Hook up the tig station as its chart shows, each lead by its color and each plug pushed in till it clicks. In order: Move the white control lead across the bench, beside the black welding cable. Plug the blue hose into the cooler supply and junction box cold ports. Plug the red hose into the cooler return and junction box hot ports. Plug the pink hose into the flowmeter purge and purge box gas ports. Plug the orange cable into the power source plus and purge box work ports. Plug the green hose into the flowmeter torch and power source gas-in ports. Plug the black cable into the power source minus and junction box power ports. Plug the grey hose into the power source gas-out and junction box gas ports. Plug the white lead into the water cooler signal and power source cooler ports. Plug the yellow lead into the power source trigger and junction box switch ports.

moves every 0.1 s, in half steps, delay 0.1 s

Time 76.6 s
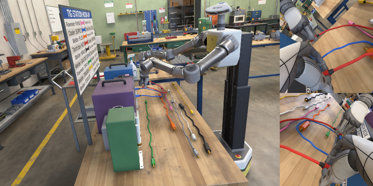C521 R495639680484599499502499400003t518537621i519565623m507549568r489546560e570599757 L497639633484599499507500400003t518463621i520436623m507451568r489453560e578594563

R483538499t501518492 L484540498
R489528500t501518493i503484493 L489528500
R494518500t501518493 L494516500
R499508501t501518493 L499508501
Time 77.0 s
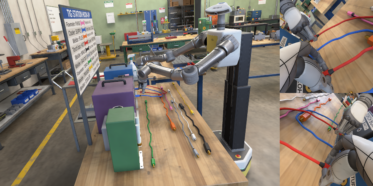C521 R491647680484599499502499400002t518538621i520565623m507549568r489546560e569601753 L493647633483599499507501400003t518463621i520436623m507451568r489453560e578597567

R501502501t501518493 L500502500
Rt501518493
Rt501518492i501483491
Rt501517492
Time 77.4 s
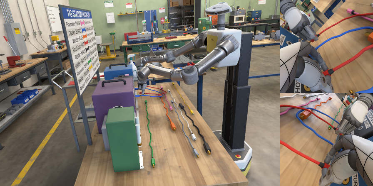C521 R491648680483599499502499400002t518538622i521565624m507549568r489546560e569601753 L493648633483599499507500400003t518463621i520436623m507451568r489453560e578597567

R499496499500502500500t501517492 L500498500500498500500
R493496498499506501500t501518493 L494498500500496503500
R487496498498510504500t501518493 L489498502501494504500
R483496499498512504500t501518493 L484498501501492504500
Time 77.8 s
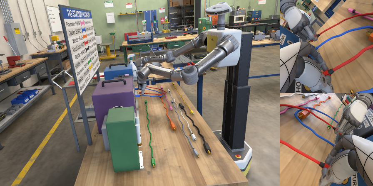C521 R490648679483599499500499400002t518538621i519565623m507549568r489546560e569601752 L492648633482598499509500400003t518463621i520436623m507451568r489453560e577597567

R484496501498510504500t501518492 L483498499501492504500
R486496500t501518492 L486498500
R489496500t501518492 L490496501
R493494498t501518493 L493494501
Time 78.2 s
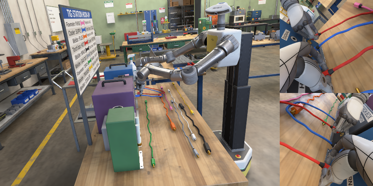C521 R486648680481598499493498400002t518538622i519565623m507549568r489546560e569601751 L488649633480598499513502401003t518463621i520436623m507451568r489453560e577597569

R496490498t501518493 L496490501
R494484500t501518493 L497488500
R493484501500500503500t501518492 L497490500500500503500
R490488501500500506500t501518492 L496494498498500504500
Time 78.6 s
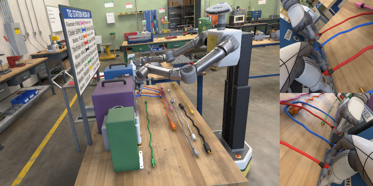C521 R485646679481598499493498400002t518538622i519565623m507549568r489546560e568600751 L487647633480598499513502401003t518463621i520436623m507451568r489453560e576596570

Rt501518492 L496496498498500504500
Rt501518492i503484492 L497496500
Rt501518492
Rt501518492
